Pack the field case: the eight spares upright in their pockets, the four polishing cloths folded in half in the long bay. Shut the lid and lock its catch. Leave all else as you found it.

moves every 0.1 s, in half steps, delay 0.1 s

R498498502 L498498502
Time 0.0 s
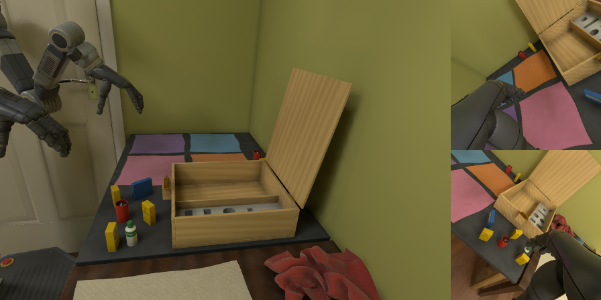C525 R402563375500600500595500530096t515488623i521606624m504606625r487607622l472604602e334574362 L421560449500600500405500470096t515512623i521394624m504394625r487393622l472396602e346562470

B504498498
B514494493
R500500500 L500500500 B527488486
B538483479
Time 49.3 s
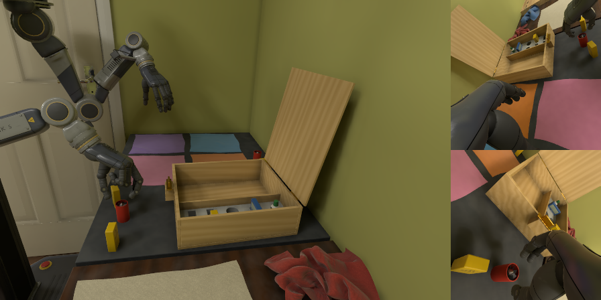C525 R436600392505597475598500521045t515517625i524577626m506577625r490540566l479539559e344572360 L438565485500600500429500571096t515512623i521394624m504394625r487393622l472396602e376571490

R498516498
R498516498
R500516498
R500516498
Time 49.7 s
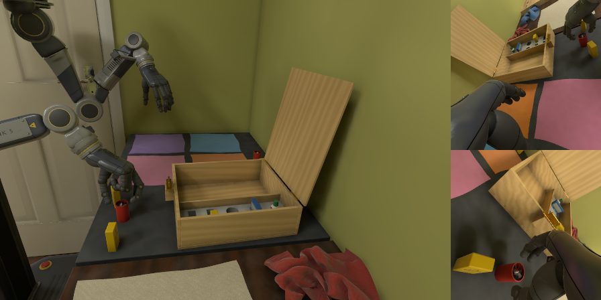C525 R436604392505597475598500521046t515517625i524578626m506578625r490540566l479539559e343572359 L438565485500600500429500571096t515512623i521394624m504394625r487393622l472396602e376571490

R498518498
R498516500
R500512500500498500500
R500508500
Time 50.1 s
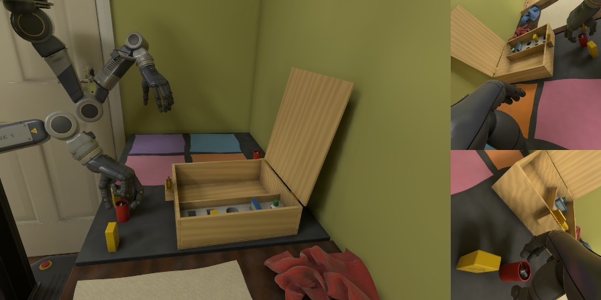C525 R436608392505597475598500520046t515517625i524578626m506578625r490540566l479539559e342572359 L438565485500600500429500571096t515512623i521394624m504394625r487393622l472396602e376571490

R498504498
hold
hold
hold
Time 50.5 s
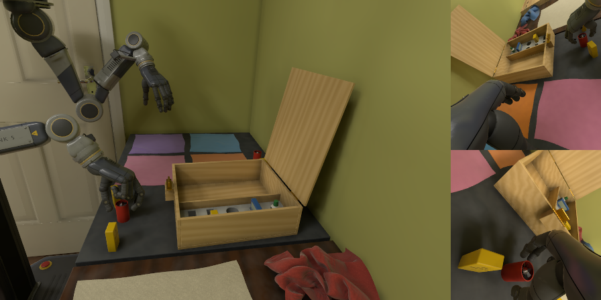C525 R436609392505597475598500521046t515517625i524578626m506578625r490540566l479539559e342571359 L438565485500600500429500571096t515512623i521394624m504394625r487393622l472396602e376571490

Rt500507500i500494500m500495500
hold
Ri500494500m500495500
Rt500505500i500493500m500495500
Rt500505500i500493500m500495500
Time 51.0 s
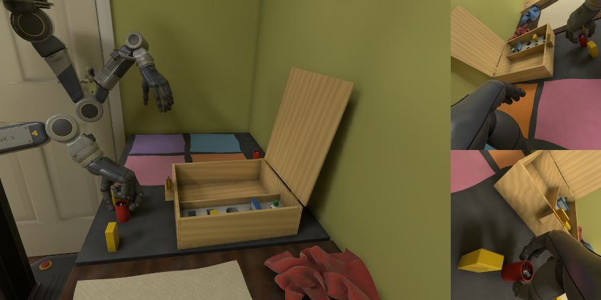C525 R436609392505597475598500521033t515523625i524571626m506572625r490540566l479539559e342571359 L438565485500600500429500571096t515512623i521394624m504394625r487393622l472396602e376571490

Ri500493500m500495500
Rt500500499i500498499m500495500
Rm500495500
Rm500495500
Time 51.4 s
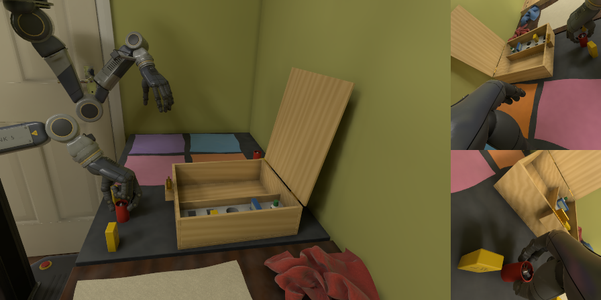C525 R436609392505597475598500521027t514524625i524567626m506567625r490540566l479539559e342571359 L438565485500600500429500571096t515512623i521394624m504394625r487393622l472396602e376571490

Rt501505499i499497499m500500499
Rt501511498i499495499m500499498r500500498l500501499
Ri499495499r500500497l500500497
Rm500497499l501500497
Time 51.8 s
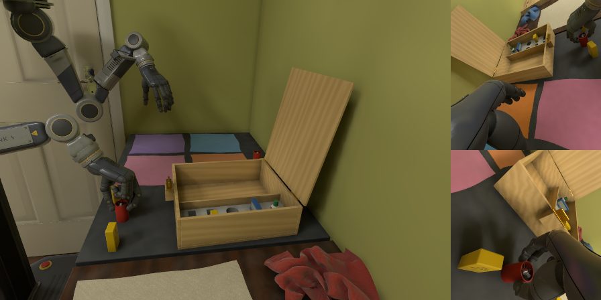C525 R436609392505597475598500521026t515525624i524566625m507566625r490540565l479539559e342571359 L438565485500600500429500571096t515512623i521394624m504394625r487393622l472396602e376571490

Ri499494499r500500497l501500497
Rt501508499r500500497l501501497
hold
Rt501509499r500500497l500500498
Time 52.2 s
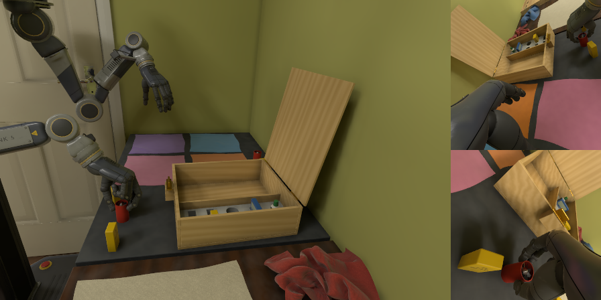C525 R436609392505597475598500521025t515525624i524566626m507566625r491540561l479540555e342571359 L438565485500600500429500571096t515512623i521394624m504394625r487393622l472396602e376571490

R498490500t501510498l500500498
R498470500i500494499r499501497l500500498
R500446500m500496499l500501498
R500426500i499493498
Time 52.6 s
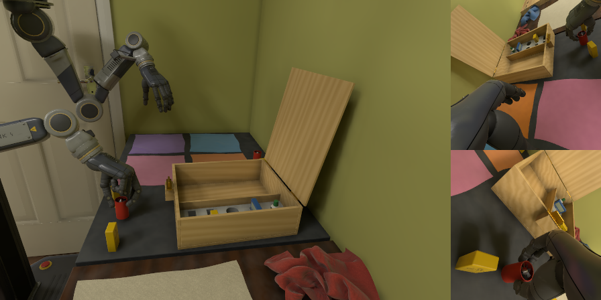C525 R436605392505597475598500521025t515526624i524566626m507566625r490541558l479540553e343572359 L438565485500600500429500571096t515512623i521394624m504394625r487393622l472396602e376571490

R498414498t501510498r500501499l500501499
R498410500r500501499l500501499
R506412499t501512497i499493498
R521420495r500501499
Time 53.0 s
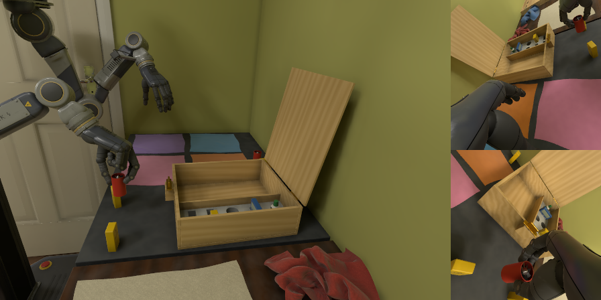C525 R437586392506597475598500521025t515525624i524566625m507566625r490542557l478541551e349574363 L438565485500600500429500571096t515512623i521394624m504394625r487393622l472396602e376571490

R543442492r500501499
R570474491m499495498
R583496488
R587504487
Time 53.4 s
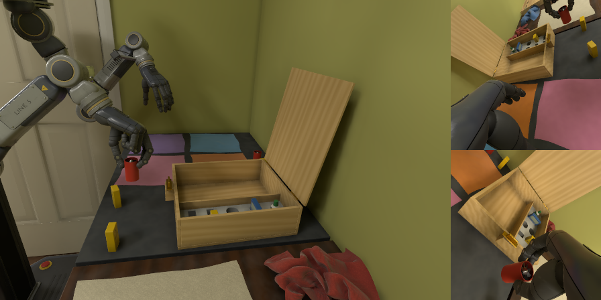C525 R449576391505597475598501521025t514526624i524566625m506566625r490542556l478541551e366577373 L438565485500600500429500571096t515512623i521394624m504394625r487393622l472396602e376571490

R587504487
R585504487
R587504487
R587506487e559484524
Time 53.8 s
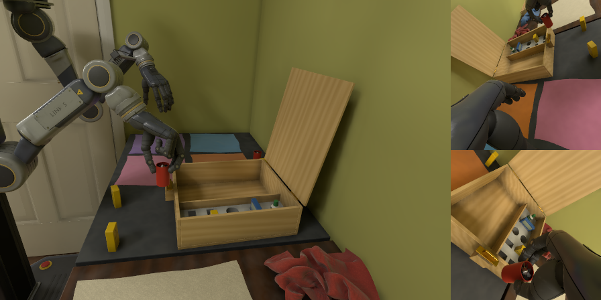C525 R468577388505597475598501521025t514526624i524566625m506566625r490542556l478541551e381576380 L438565485500600500429500571096t515512623i521394624m504394625r487393622l472396602e376571490

R587506487
R585506487
R585504487
R585506487
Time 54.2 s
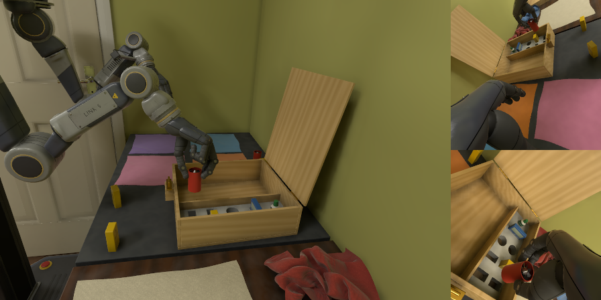C525 R488579385504597475598501521025t514526624i524566625m506566625r490542556l478541551e395571384 L438565485500600500429500571096t515512623i521394624m504394625r487393622l472396602e376571490

R587506487
R585508487
R573526488
R552554493
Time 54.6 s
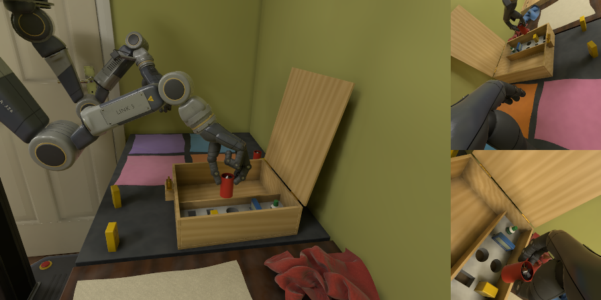C525 R507581382505597475598501521025t514526624i524566625m506566625r490542556l478541551e409564385 L438565485500600500429500571096t515512623i521394624m504394625r487393622l472396602e376571490

R526564496
R508556498
R498540500500502498500
hold
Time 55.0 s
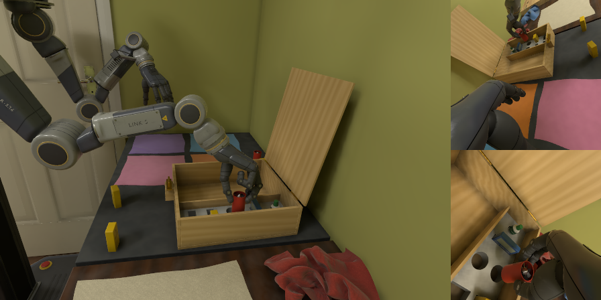C525 R513593381505597475598501521025t514526624i524566625m506566625r490542556l478541551e411563384 L438565485500600500429500571096t515512623i521394624m504394625r487393622l472396602e376571490

hold
Ri499492498m500496499
R498500498
hold
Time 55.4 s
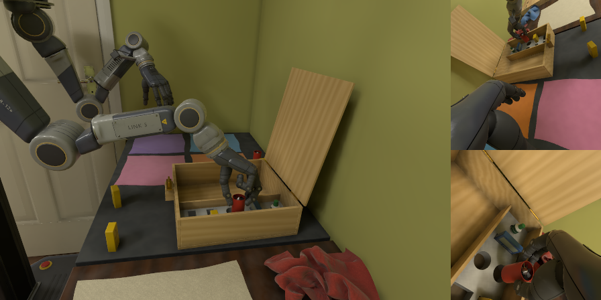C525 R513594382505597475598500520025t514526624i524566625m506566625r490542556l478541551e410563384 L438565485500600500429500571096t515512623i521394624m504394625r487393622l472396602e376571490

hold
R498500498
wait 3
R498502498502500500500
R498508498
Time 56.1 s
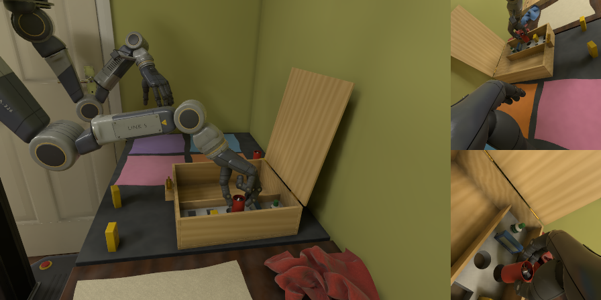C525 R513595381505597475598500520025t514526624i524566625m506566625r490542556l478541551e410563384 L438565485500600500429500571096t515512623i521394624m504394625r487393622l472396602e376571490

R500516498503500497500
R500520500
R498518500503500497500
R498512500
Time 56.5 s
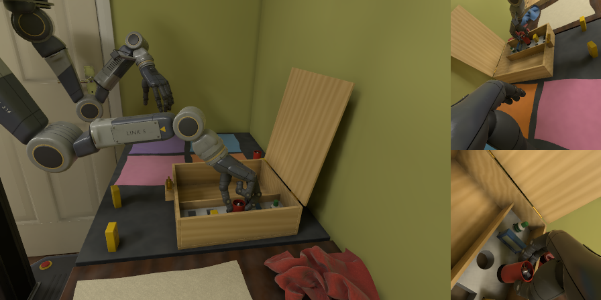C525 R513599381506597477598498520025t514526624i524566625m506566625r490542556l478541551e409564383 L438565485500600500429500571096t515512623i521394624m504394625r487393622l472396602e376571490

R498504498502500498500
R498500500
hold
hold
hold
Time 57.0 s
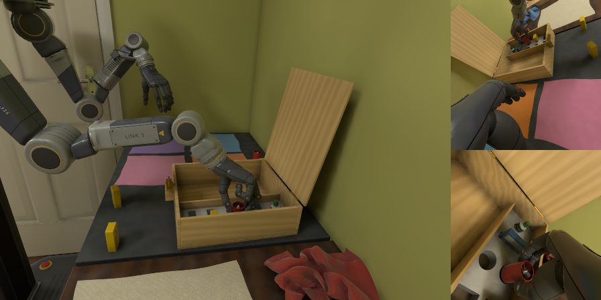C525 R513600382508597478598497520025t514526624i524566625m506566625r490542556l478541551e408565383 L438565485500600500429500571096t515512623i521394624m504394625r487393622l472396602e376571490

hold
hold
R498496500
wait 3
Rt502511498i498491498
R498502498
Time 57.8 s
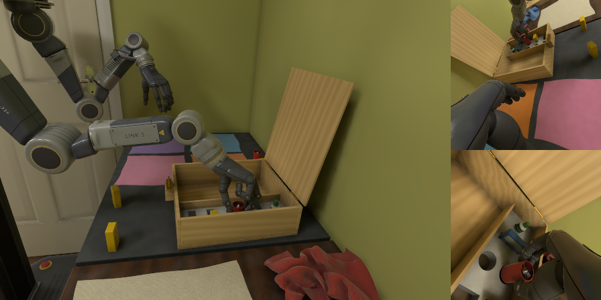C525 R513600382508597478598497520025t514526624i524566625m506566625r490542556l478541551e408565383 L438565485500600500429500571096t515512623i521394624m504394625r487393622l472396602e376571490

R498504498
R498506498
R498506500
R498506500
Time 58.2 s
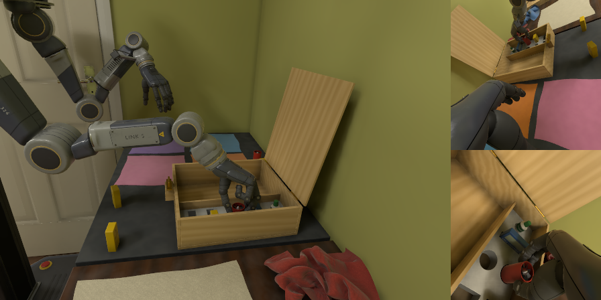C525 R513601382508597478598497520025t514525625i524565626m506565625r490542556l478541551e408565383 L438565485500600500429500571096t515512623i521394624m504394625r487393622l472396602e376571490

hold
R498502498
hold
hold
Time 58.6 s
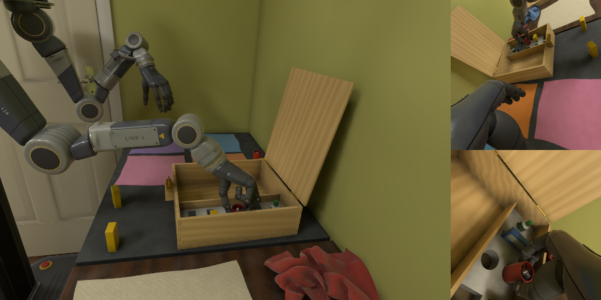C525 R513602381508597478598497520025t514525625i524565626m506565625r490542556l478541551e408565383 L438565485500600500429500571096t515512623i521394624m504394625r487393622l472396602e376571490

hold
R498500500
R498502500
R498506500m500498499
R498508500
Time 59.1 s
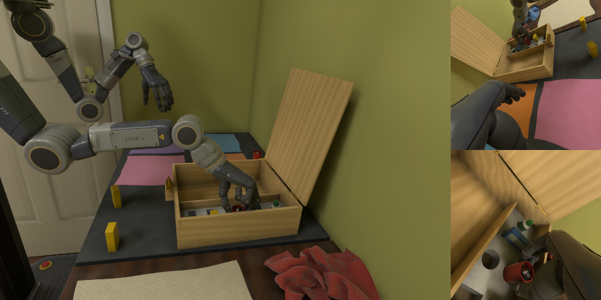C525 R513602382508597478598497520025t514525625i524565626m506565625r490542556l478541551e407565383 L438565485500600500429500571096t515512623i521394624m504394625r487393622l472396602e376571490

R498508498
R498506498
hold
hold
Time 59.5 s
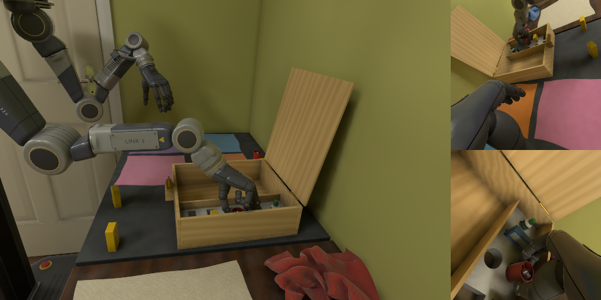C525 R513604381508597478598497520025t514525625i524565626m506566625r490542556l478541551e407565383 L438565485500600500429500571096t515512623i521394624m504394625r487393622l472396602e376571490

Rt501508498i499494498m500499500
hold
Rt501506499i499495499
Rt500502500i500498500m500499500
Rt500499500i500501500m500501500
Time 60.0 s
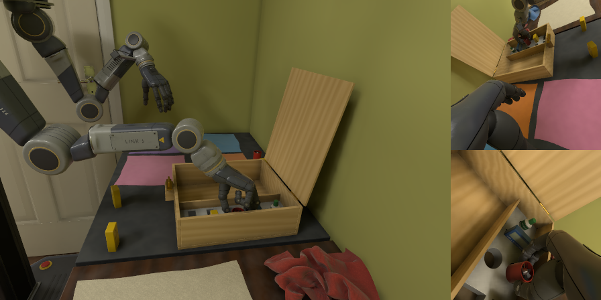C525 R513604381508597478598497520025t514525624i524566626m506566625r490542556l478541551e407565383 L438565485500600500429500571096t515512623i521394624m504394625r487393622l472396602e376571490

Rt500498500i500502500m500502500
Rt500497500i500503500m500504500
Rt500496500i500504500m500505500
Rt501497500i500506500m500505500r500500503l500500503
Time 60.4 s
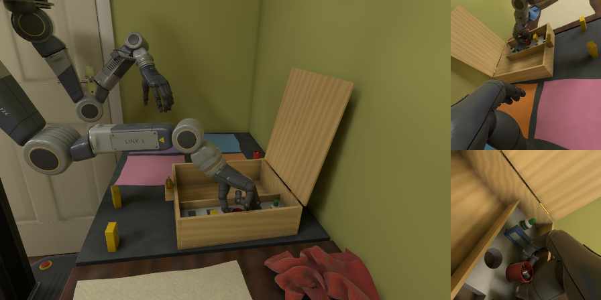C525 R513604381508597478598497520030t514523625i524568626m506568625r490542556l478541551e407565383 L438565485500600500429500571096t515512623i521394624m504394625r487393622l472396602e376571490

Rr500499504l500499503
Rt501500500r500498507l501498506
Rr500499504l500499504
Rr500500504l500500503
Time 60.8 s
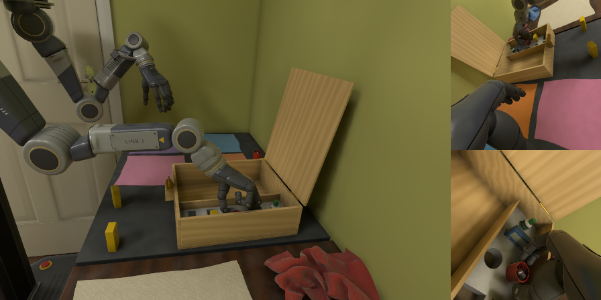C525 R513604382508597478598497520038t515520625i524573626m506573626r490541560l478540554e407565383 L438565485500600500429500571096t515512623i521394624m504394625r487393622l472396602e376571490

Rr500500502l500500502
Rr500500502
Rr500500502
Rr500500502l500500501
R498496500
R498480500r500499501
